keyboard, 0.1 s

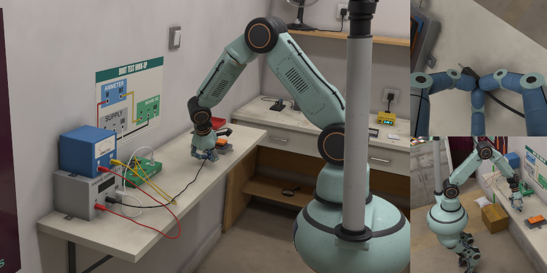R 58 620 1555, 19 87 46, -32 50 -80, 6, tips 0 -13 130, 9 4 131, -9 4 131. Base. Camera 644, 2 33 95, 100 -7 0

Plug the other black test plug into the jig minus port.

> x6
